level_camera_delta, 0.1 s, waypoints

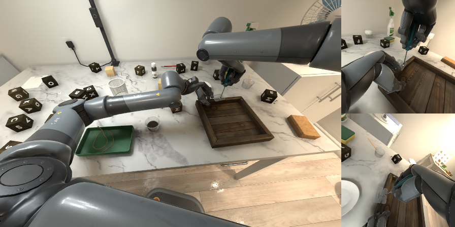R 257 308 449, 0 100 -1, 100 0 -4, 1, tips 24 36 122, 25 62 126, 6 46 119, -14 43 56. L 184 375 407, 67 69 -29, -43 3 -90, 34, tips 17 -22 124, 26 -72 125, 6 -72 124, -15 -72 121. Base. Head 13 50. Camera 441, 0 76 65, 100 0 0

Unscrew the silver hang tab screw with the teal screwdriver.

R499508499500470500499t498509497i498485495m500502501r500500500 L500512500497500501501t500501500i500500500r500496501 B500500500 E498500
